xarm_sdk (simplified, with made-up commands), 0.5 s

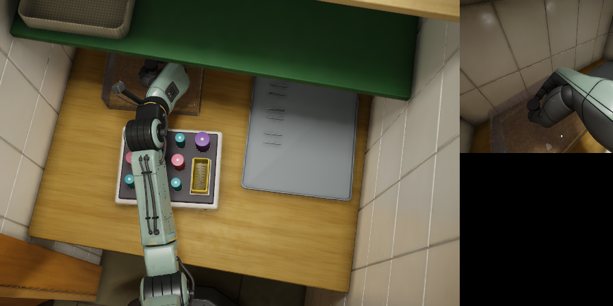R 623 473 967, 24 70 -67, 95 -33 0, 11, tips 18 34 149, 21 74 150, 8 53 84, -14 48 74. Base. Camera 261 -8 2273, 21 15 -97, 57 -82 0
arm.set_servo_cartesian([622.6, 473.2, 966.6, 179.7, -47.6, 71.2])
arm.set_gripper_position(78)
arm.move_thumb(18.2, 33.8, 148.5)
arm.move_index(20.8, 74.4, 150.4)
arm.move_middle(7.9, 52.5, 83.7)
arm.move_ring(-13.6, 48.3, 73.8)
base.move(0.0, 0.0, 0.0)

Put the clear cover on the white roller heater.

arm.set_servo_cartesian([587.9, 441.4, 1060.0, 177.6, -47.7, 75.4])
arm.set_gripper_position(0)
arm.move_thumb(22.7, 50.9, 143.5)
arm.move_index(23.9, 57.3, 144.2)
arm.move_middle(8.0, 52.6, 77.3)
arm.move_ring(-13.7, 50.4, 68.0)
